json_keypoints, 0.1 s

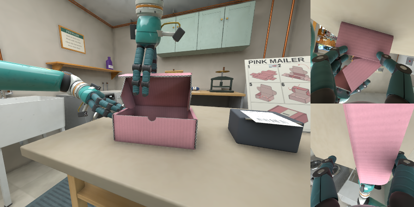R 531 -12 169, 34 2 -94, -90 28 -33, 126, tips 0 -73 145, 12 73 147, -12 73 147. L 567 84 70, -29 -87 -41, 95 -22 -19, 68, tips 0 43 145, 12 -42 147, -12 -42 147. Base. Head -4 10. Camera 194 -7 161, 98 -7 -18, -7 -100 0
{"right": {"points": [489.4, -14.2, 282.1, 596.6, -32.3, 193.2, 464.6, 8.2, 145.7], "thumb": [0.0, -73.2, 145.4], "index": [11.5, 72.6, 146.7], "middle": [-11.5, 72.8, 146.7]}, "left": {"points": [601.2, 187.7, 118.8, 609.0, 73.8, 61.3, 524.7, 93.5, 78.4], "thumb": [0.0, 43.4, 145.2], "index": [11.5, -42.2, 146.6], "middle": [-11.5, -41.7, 146.6]}, "base": [0.0, 0.0, 0.000], "head": [-0.073, 0.180]}

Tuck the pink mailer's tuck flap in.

{"right": {"points": [493.3, -14.6, 283.2, 600.6, -32.8, 194.6, 469.2, 7.4, 146.7], "thumb": [0.0, -74.2, 145.3], "index": [11.5, 71.9, 147.0], "middle": [-11.5, 72.5, 146.8]}, "left": {"points": [600.2, 188.2, 108.0, 607.8, 75.5, 48.9, 525.5, 94.9, 63.8], "thumb": [0.0, 44.4, 146.2], "index": [11.5, -41.8, 146.6], "middle": [-11.5, -35.3, 147.3]}, "base": [0.0, 0.1, 0.000]}
